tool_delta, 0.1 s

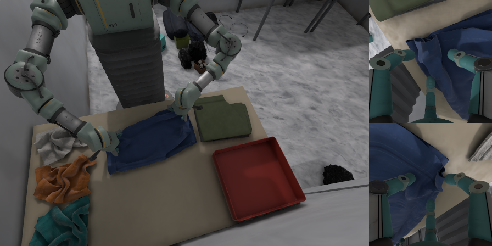R -305 853 304, -8 95 29, -42 -30 86, 60, tips 0 -39 146, 31 18 146, -34 20 146. L 15 853 492, -8 95 29, 42 29 -86, 64, tips 0 42 147, 34 -19 147, -34 -20 147. Base. Camera 897, 4 90 44, 100 -5 0

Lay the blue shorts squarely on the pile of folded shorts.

R499501500505500500511t500495500i506503500m497502500 L501499499496499500507t500502499i504497500m497498500 B500500500
